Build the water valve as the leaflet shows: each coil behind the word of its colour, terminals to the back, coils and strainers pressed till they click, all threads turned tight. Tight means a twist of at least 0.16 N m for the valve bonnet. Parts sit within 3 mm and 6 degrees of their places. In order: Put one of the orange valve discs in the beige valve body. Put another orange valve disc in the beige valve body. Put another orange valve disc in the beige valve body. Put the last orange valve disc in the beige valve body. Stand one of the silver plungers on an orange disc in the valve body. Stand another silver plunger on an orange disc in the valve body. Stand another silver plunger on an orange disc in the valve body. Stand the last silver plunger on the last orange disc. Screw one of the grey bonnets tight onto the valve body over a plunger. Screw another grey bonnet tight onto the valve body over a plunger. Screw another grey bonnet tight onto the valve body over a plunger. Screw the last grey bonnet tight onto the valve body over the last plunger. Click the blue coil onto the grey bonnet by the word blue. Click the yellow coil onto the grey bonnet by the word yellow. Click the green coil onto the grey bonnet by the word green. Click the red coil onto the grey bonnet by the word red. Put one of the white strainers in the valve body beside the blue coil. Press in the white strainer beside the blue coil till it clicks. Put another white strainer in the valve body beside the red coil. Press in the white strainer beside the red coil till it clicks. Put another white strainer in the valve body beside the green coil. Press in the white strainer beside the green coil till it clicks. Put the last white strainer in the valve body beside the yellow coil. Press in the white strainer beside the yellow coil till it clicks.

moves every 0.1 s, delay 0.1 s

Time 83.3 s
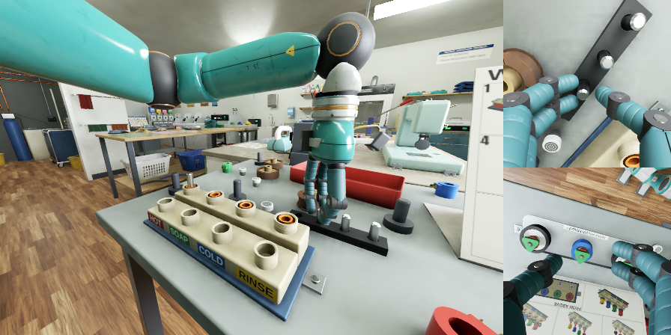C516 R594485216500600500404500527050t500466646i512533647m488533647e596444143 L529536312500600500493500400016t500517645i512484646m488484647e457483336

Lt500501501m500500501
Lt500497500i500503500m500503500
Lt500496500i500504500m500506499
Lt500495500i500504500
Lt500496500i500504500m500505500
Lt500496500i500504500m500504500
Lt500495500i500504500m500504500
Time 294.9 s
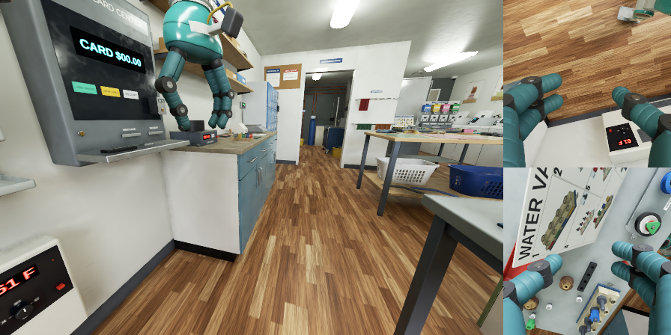C516 R636465170500600500401500483049t500466646i512532646m488532647e585440127 L479499323500600500441500419049t500534646i512467647m488468646e404448323

hold
B499500500
B497498501
R500500500 L500500500 B492495503
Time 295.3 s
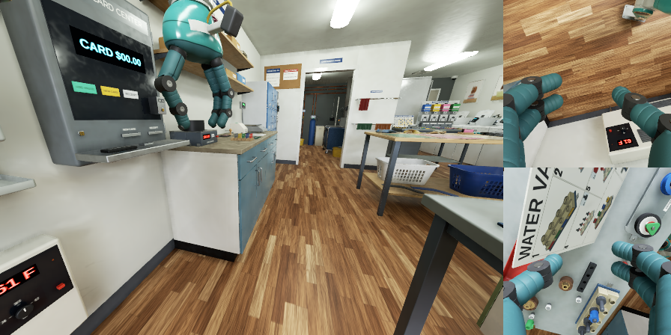C516 R636465170500600500401500483049t500466646i512532646m488532647e585440127 L479499323500600500441500419049t500534646i512467647m488468646e404447322

B487492505
B481489507
B476486508
B470484510
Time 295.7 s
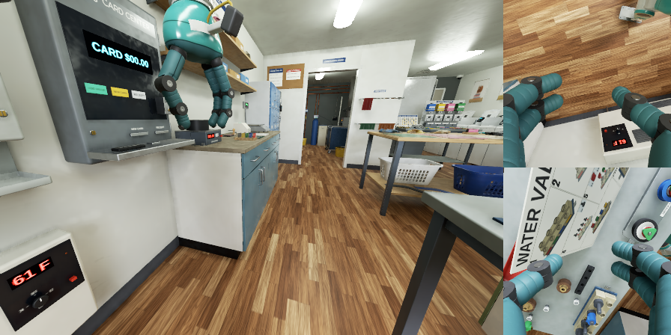C516 R636465170500600500401500483049t500466646i512532646m488532647e585440128 L479499323500600500441500419049t500534646i512467647m488468646e404447324

B465481512
B462478514
B458475515
B453473517
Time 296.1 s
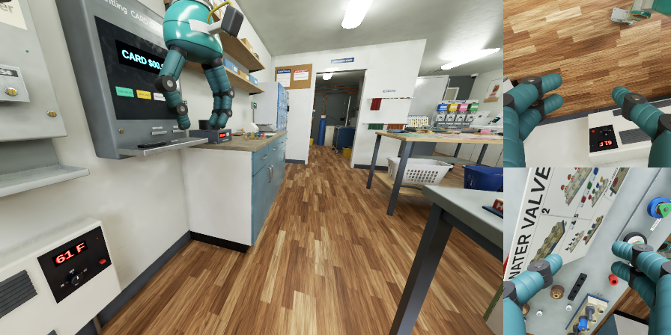C516 R636465170500600500401500483049t500466646i512532646m488532647e586440129 L479499323500600500441500419049t500534646i512467647m488468646e405447325

B450471518
B447469519
B444467520
B441465521
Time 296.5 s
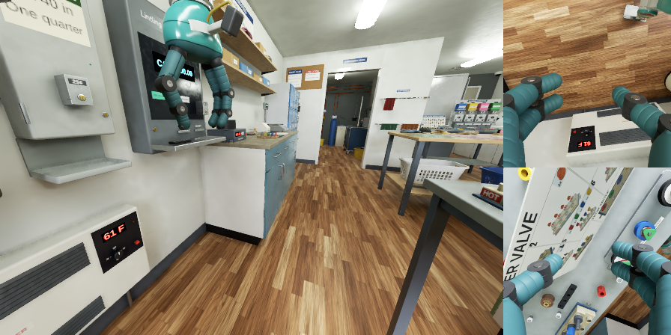C516 R636465170500600500401500483049t500466646i512532646m488532647e586440129 L479499323500600500441500419049t500534646i512467647m488468646e406447326

B440465521
B438464522
B438463522
B437463523
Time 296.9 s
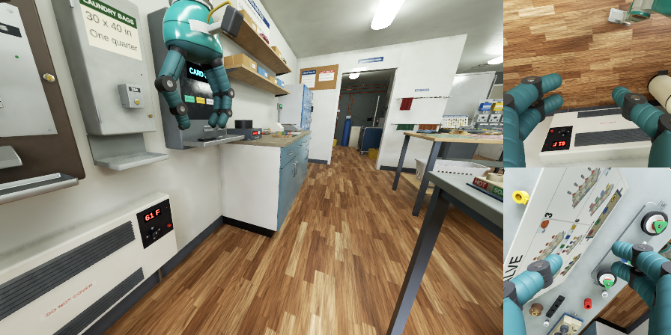C516 R636465170500600500401500483049t500466646i512532646m488532647e586440130 L479499323500600500441500419049t500534646i512467647m488468646e406447327

B438464522
B438464522
B439464522
B441465522
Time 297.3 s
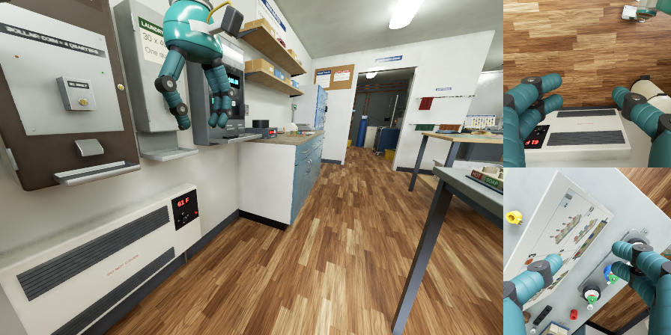C516 R636465170500600500401500483049t500466646i512532646m488532647e586440130 L479499323500600500441500419049t500534646i512467647m488468646e406447327

B443466520
B445468519
B447469519
B451472518
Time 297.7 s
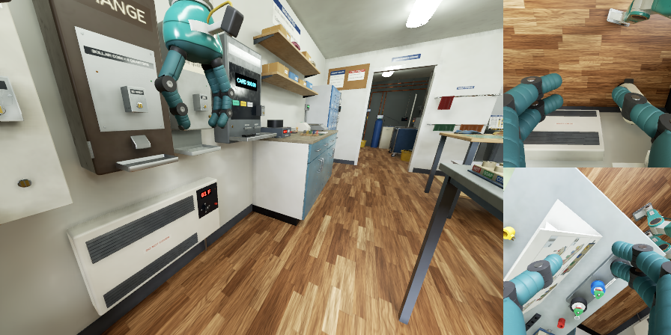C516 R636465170500600500401500483049t500466646i512532646m488532647e586440129 L479499323500600500441500419049t500534646i512467647m488468646e406447326

B455474516
B459476515
B463479513
B468482511
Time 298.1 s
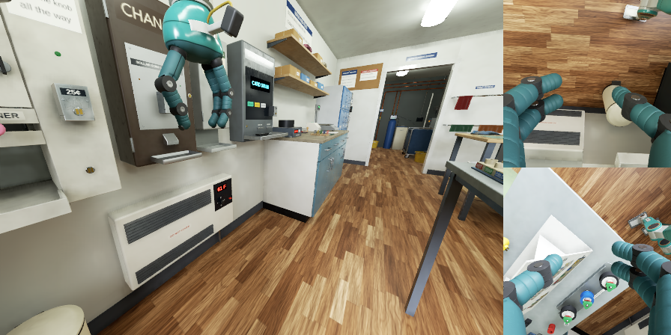C516 R636465170500600500401500483049t500466646i512532646m488532647e586440129 L479499323500600500441500419049t500534646i512467647m488468646e405447325

B472484510
B477487508
B483490506
B489493504
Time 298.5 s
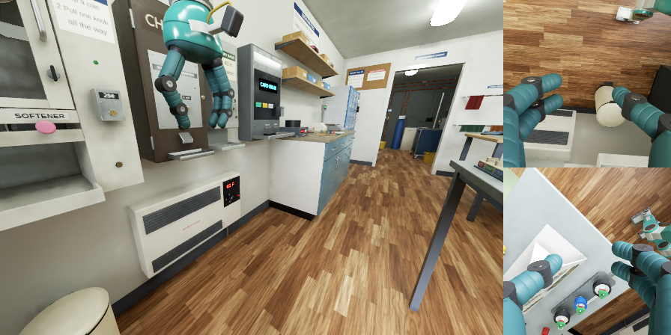C516 R636465170500600500401500483049t500466646i512532646m488532647e586440127 L479499323500600500441500419049t500534646i512467647m488468646e404447323

B494497502
B498499501
B500498502
B499495504
